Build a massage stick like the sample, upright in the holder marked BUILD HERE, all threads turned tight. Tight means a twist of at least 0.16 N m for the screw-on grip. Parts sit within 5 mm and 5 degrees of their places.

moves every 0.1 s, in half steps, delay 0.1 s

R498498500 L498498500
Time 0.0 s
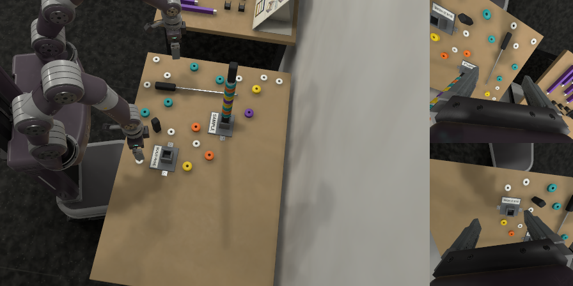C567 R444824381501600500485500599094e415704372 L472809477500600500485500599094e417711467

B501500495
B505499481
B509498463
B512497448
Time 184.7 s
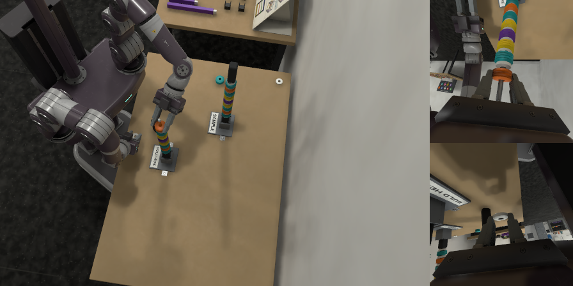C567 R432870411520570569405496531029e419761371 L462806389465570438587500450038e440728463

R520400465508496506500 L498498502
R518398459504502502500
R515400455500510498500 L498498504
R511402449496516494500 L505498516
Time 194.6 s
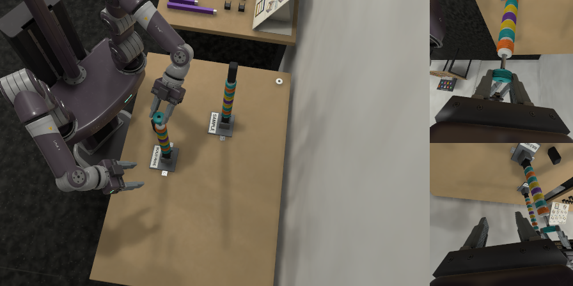C567 R449797344565571528460500592060e379728382 L463791390465571438587500451038e434726468

hold
hold
L500510502
L500522502
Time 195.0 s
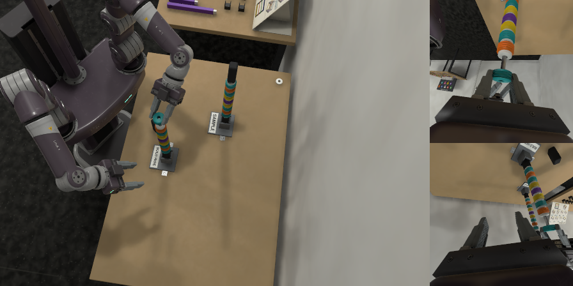C567 R449797344565571528460500592060e379728382 L462792390465571438587500451038e434726468

L498532502
L498536502
L498524502
L500512502500500500522
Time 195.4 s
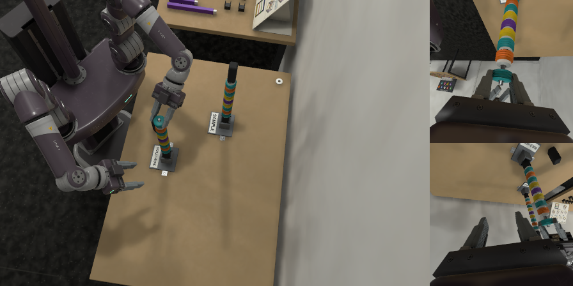C567 R449797344565571528460500592060e379728382 L462798390465571438587500451038e437726466

hold
hold
hold
L500498504
L507498516
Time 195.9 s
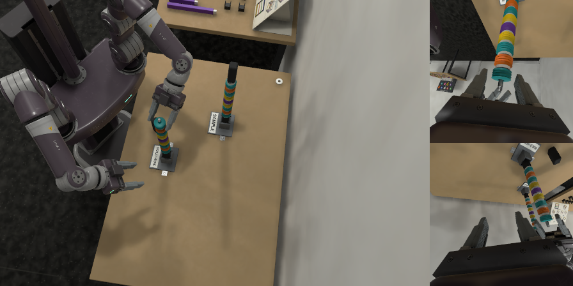C567 R449797344565571528460500592060e379728382 L463800390465571438587500451060e437727466

L516500533500498500500
L529506552500494500500
L540512568500490500500
L550522579500482500500
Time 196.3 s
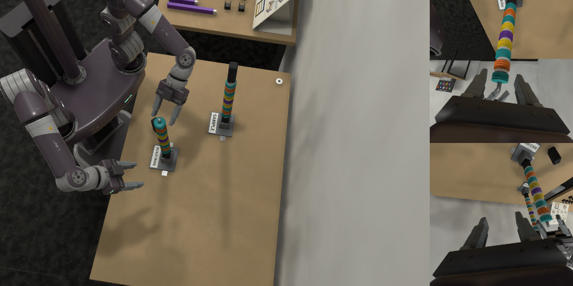C567 R449797344565571528460500592060e379728382 L466800397466571438588500453060e437727468

L553532585502476500500
L555540585502474500500
L558544581502472500500
L558548579502468500500
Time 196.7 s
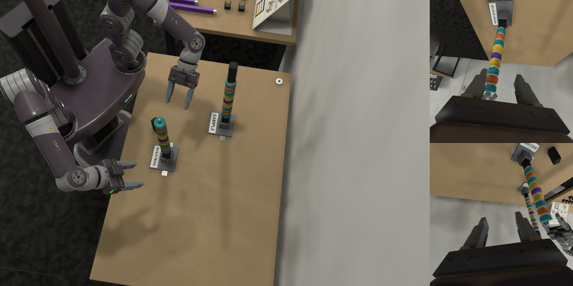C567 R449797345565571528460500592060e379728382 L478807414477570433594500467060e439727471

L560550577504466500500
L564552574504466500500
R498498502 L568552572502468500500
L572550570502468498500
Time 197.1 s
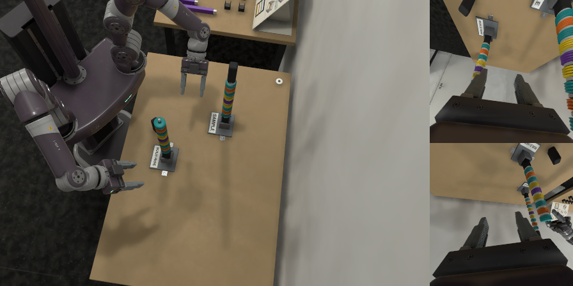C567 R449797345565571528460500592060e379728382 L492818431493571429600501491060e447729474

L574550566504466498500
L577550562504466500500
L579550562502466500500
L583550561502466498500
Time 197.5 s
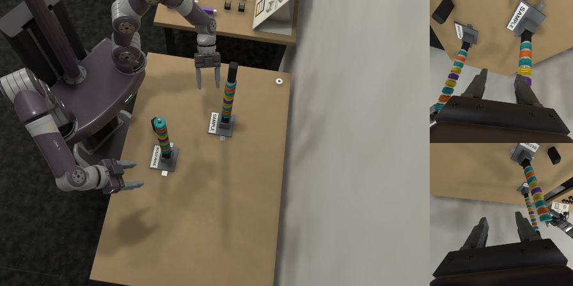C567 R449797345565571528460500592060e379728382 L508828445509571430599502515060e459734480

L583550559502466498500
L583548559502466500500
L585548557502466500500
L585548555502466498500
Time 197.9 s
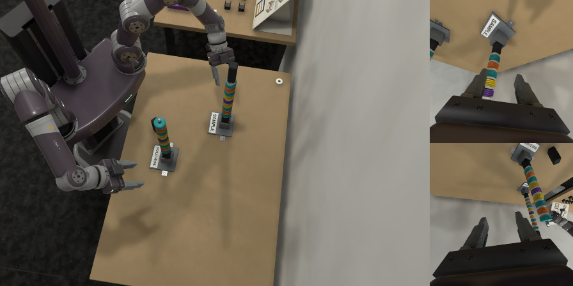C567 R449797345565571528460500592060e379728382 L524838456524571434593502536060e472743486

L585548555502466498500
L585548553502466498500
L587548551502466498500
L587548551502468498500
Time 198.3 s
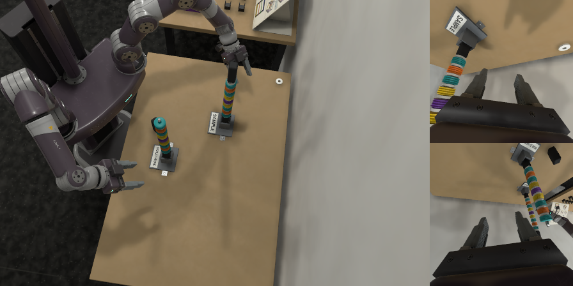C567 R449797345565571528461500592060e379728382 L545850469540572443581502559060e482754491

L587548549502468498500
L590548547502468496500
L590548545502470496500
L588548543500470496500
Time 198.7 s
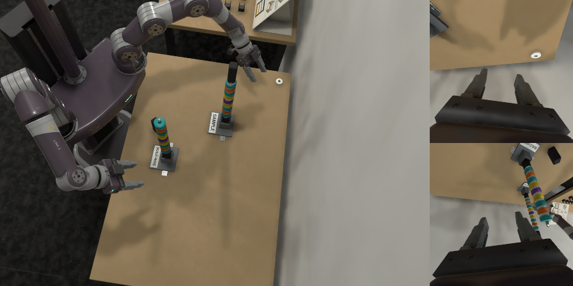C567 R449797345565571528461500592060e379728382 L565861480552572454565501576060e492767494

L586548541500470496500
L578548538502474498500
L568544534502478498500
L547536523500484496500
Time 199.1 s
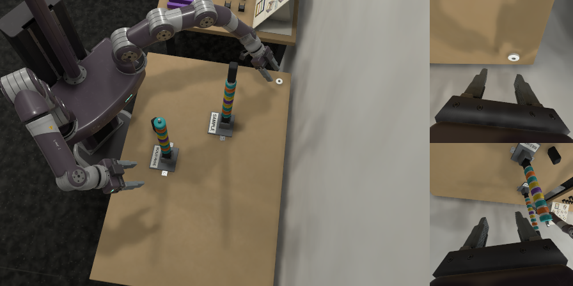C567 R449797345565571528461500592060e379728382 L583872489561572465549501587060e500783496

L527526512500490496500
L512512505
hold
hold
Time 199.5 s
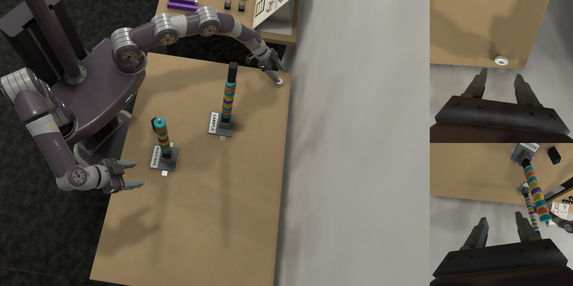C567 R449797345565571528461500592060e379728382 L590879492564571470542500591060e502793496

L498498498500498500500
hold
L498496500
hold
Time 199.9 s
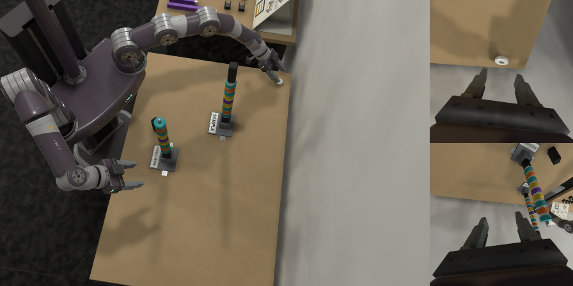C567 R449797345565571528461500592060e379728382 L590879492564571471541500591060e502793495

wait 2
L496494498
hold
L498496500
hold
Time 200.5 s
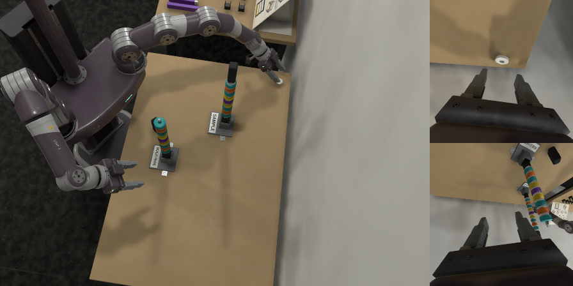C567 R449797345565571528460500592060e379728382 L590878492564571471541500591060e502792495

hold
L500502498
L502508494
L507520490
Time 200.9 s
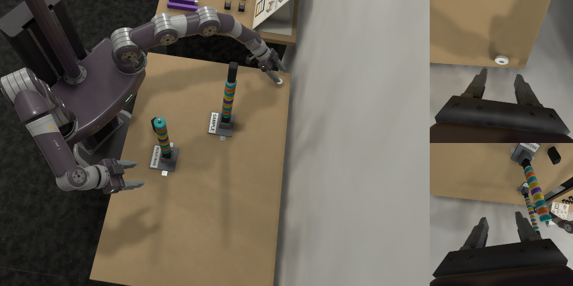C567 R449797345565571528460500592060e379728382 L590879492564571471541500591060e502793495

L509528490
L506528492
L502524496
L500514498
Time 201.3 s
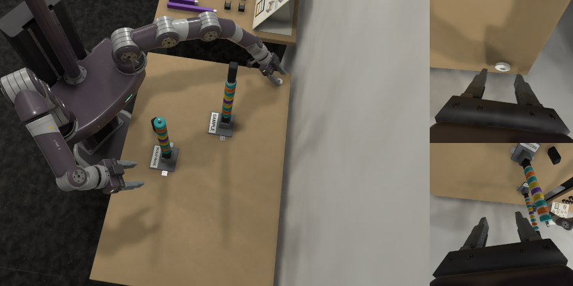C567 R449797345565571528460500592060e379728382 L592885490564571471541500591060e503799494

L498506500
L498500500
hold
hold
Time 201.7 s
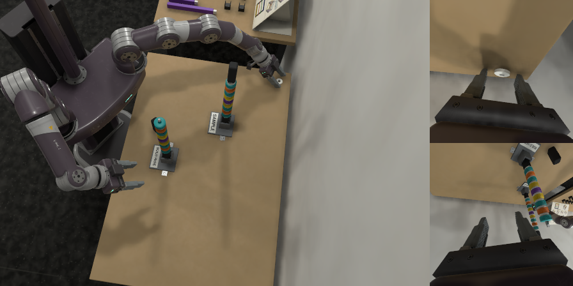C567 R449797345565571528460500592060e379728382 L593887490564571471541500591060e504802494

L498496500500500500460
hold
hold
hold
hold
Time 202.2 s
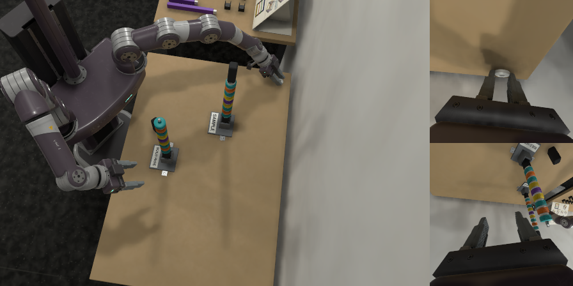C567 R449797345565571528460500592060e379728382 L593887490564571471541500591029e504802494

hold
L494482498
L488464495500504498500
L471446488500510500500
L451434479500516500500
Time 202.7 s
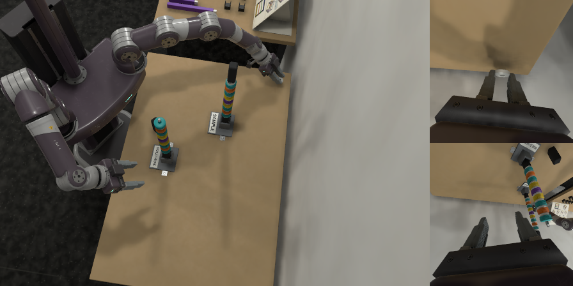C567 R449797345565571528460500592060e379728382 L591883489564570470543500590029e503798494

L435426472500522500500
L424426468500526502500
L416430465498528502500
L412434463498530502500
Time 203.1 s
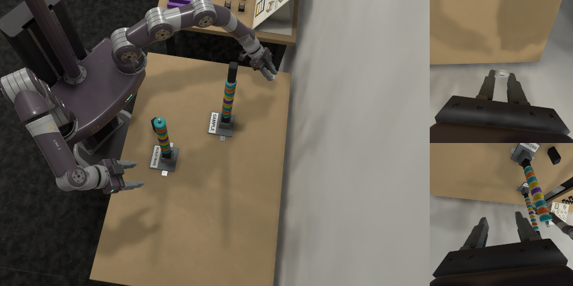C567 R449797345565571528460500592060e379728382 L579869484560571462554499584029e498779494

L410438461498530502500
L410438459498530502500
L410438455500532500500
L412440455500534500500
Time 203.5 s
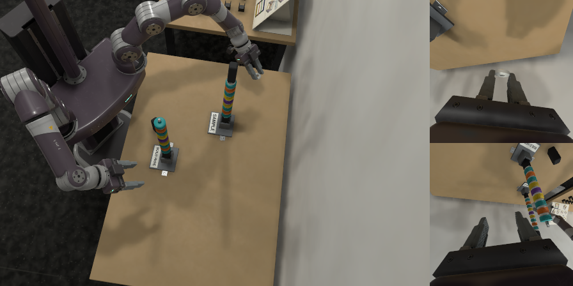C567 R449797345565571528460500592060e379728382 L558854475549570449573499569029e489762493

L412440453498534502500
L413440451498534502500
L415440449500534502500
L415440447500534502500
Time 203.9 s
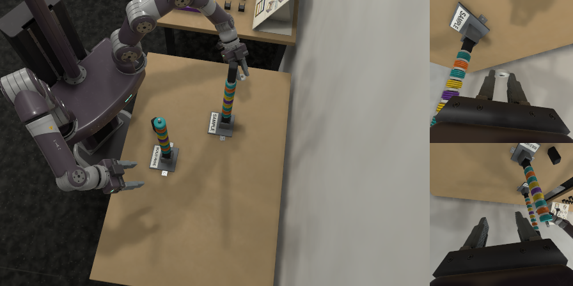C567 R449797345565571528460500592060e379728382 L540841465536570439587499550029e478749490

L415440445500534502500
L417440445498534502500
L419440445498536500500
L419440443500536500500
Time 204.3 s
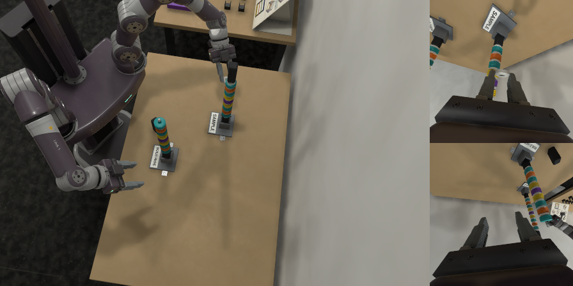C567 R449797345565571528460500592060e379728382 L522829453520571432596499527029e466739484

L419442441500534502500
L421442440500534502500
L423440440500532502500
L425440438498532502500
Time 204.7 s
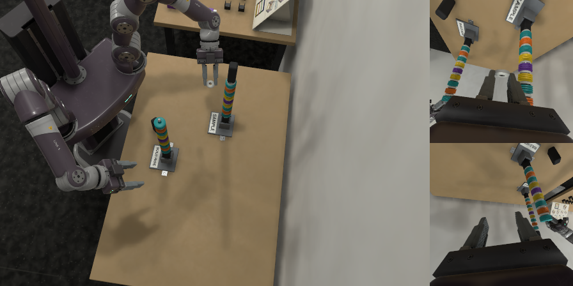C567 R449797345565571528460500592060e379728382 L505817440503571430600499503029e454731478

L425442436498532502500
L427442436500530500500
L432442434500530500500
L434444430498528502500
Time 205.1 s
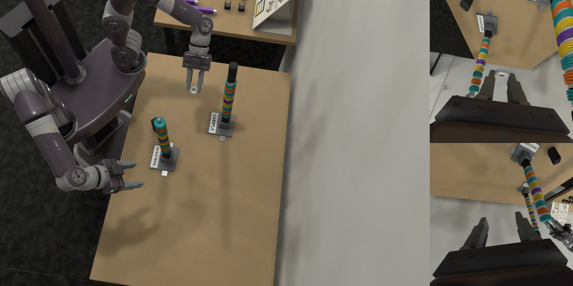C567 R449797345565571528460500592060e379728382 L490804426488572431598499481029e441727473

L436446428498526502500
L440446427498524502500
L440448423498522502500
L440452421498522502500
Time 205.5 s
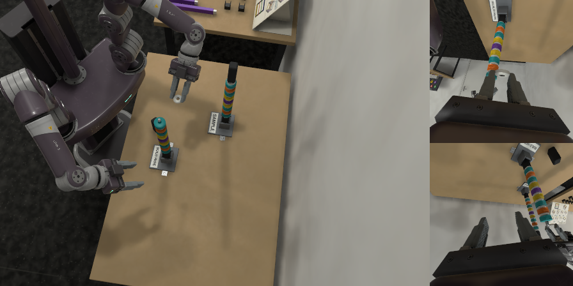C567 R449797345565571528461500592060e379728382 L476793410474572435593500463029e433726472

L444462425498518502500
L450472431498514500500
L463486446498510500500
L476496463
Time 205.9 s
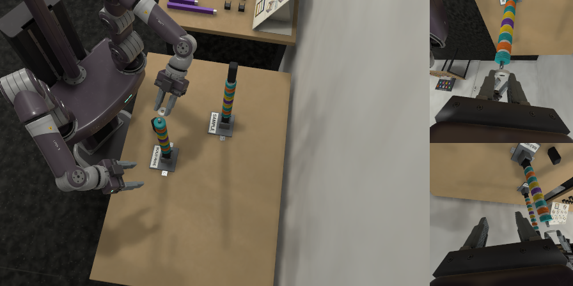C567 R449797345565571528461500592060e379728382 L466787395467571438588500452029e433726470

L487498481
hold
hold
hold
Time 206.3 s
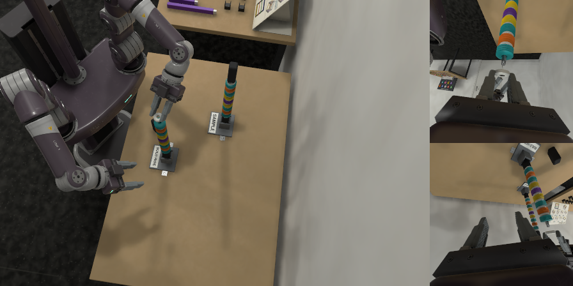C567 R449797345565571528460500592060e379728382 L462786390465571438587500451029e433726469

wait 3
L500500504
L502502504
hold
hold
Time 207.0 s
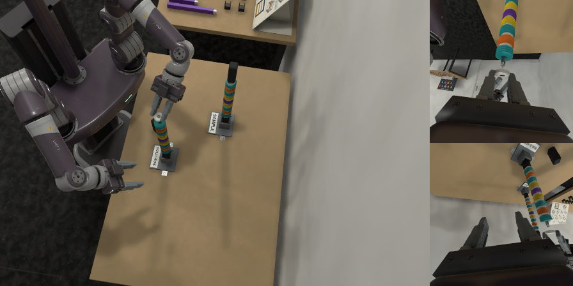C567 R449797345565571528460500592060e379728382 L463787390465571438587500451029e433726469

hold
L498506502
L500514502
L500516502
L500512502
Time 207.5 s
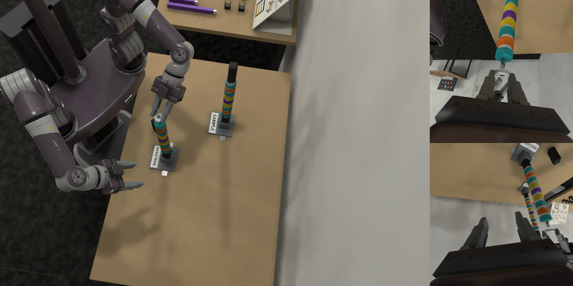C567 R449797345565571528460500592060e379728382 L463788390465571438587500451029e434726469

L498510502
L498510502
hold
hold
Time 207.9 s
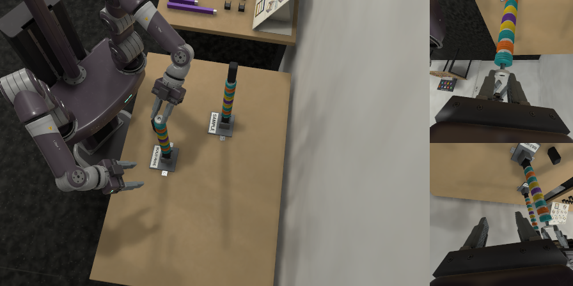C567 R449797345565571528460500592060e379728382 L463791390465571438587500451029e435726468

hold
L500508502
L498518502
L498516502
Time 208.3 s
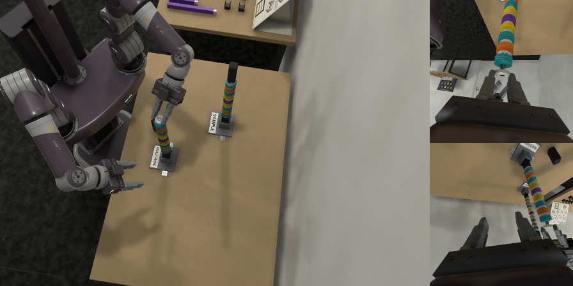C567 R449797345565571528460500592060e379728382 L463792390465571439587500450029e435726468

L500508502500500500531
hold
hold
hold
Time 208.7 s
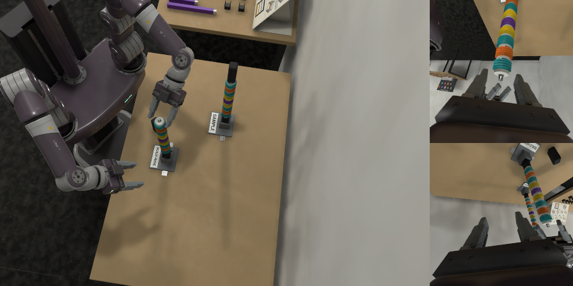C567 R449797345565571528460500592060e379728382 L463795390465571438587500451058e436726467

L500498506
L509500519
L518502533500496504500
L530510546496488508500
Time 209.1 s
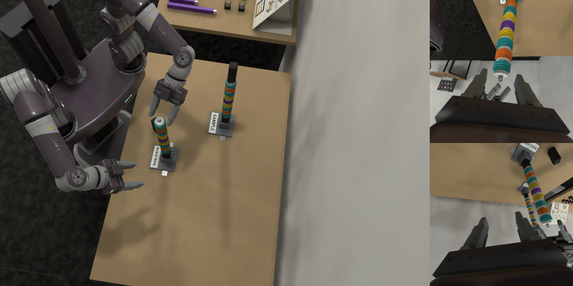C567 R449797344565571528460500592060e379728382 L464795392465571438587500451060e436726467

L535520552493480512500
L532528546493474516500
L524532533493470516500
L519536525493468516500
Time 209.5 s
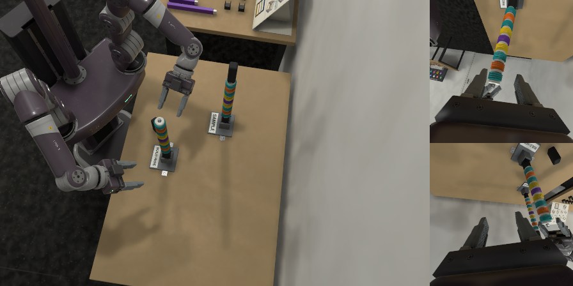C567 R449797345565571528460500592060e379728382 L472800403469564430594507465060e437727469

L517538521495468516500
L517538517497468514500
L519540513499466514500
L522540509501466512500
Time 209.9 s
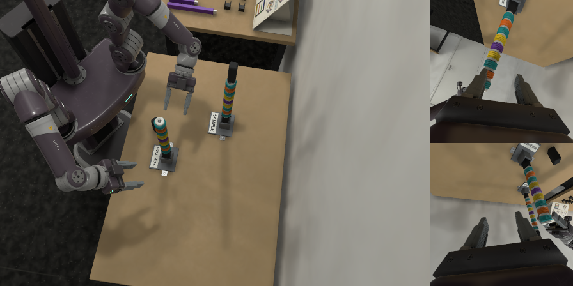C567 R449797345565571528460500592060e379728382 L476808406480558421598517489060e440728470

L524540507503466510500
L524540503505466510500
L526538501508466508500
L524538501510466509500
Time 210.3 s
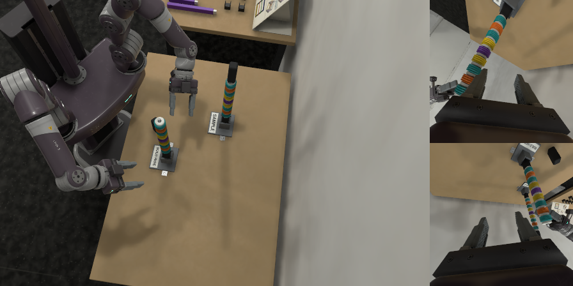C567 R449797345565571528460500592060e379728382 L481816407494558419596525511060e443729469

L524538501512468509500
L524536497514468509500
L522534495516468509500
L520530495516468507500
